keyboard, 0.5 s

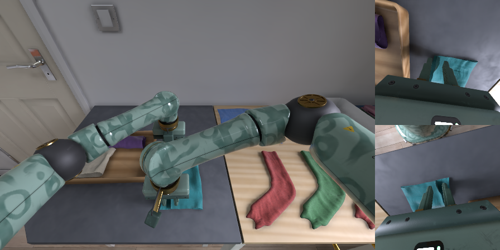R -52 472 184, 0 100 2, -100 0 -3, 24. L -64 473 390, 0 100 0, 100 0 0, 27. Base. Head 0 42. Camera 500, 0 67 74, 100 0 0

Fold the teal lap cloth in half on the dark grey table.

R> f7 L> f7 s1
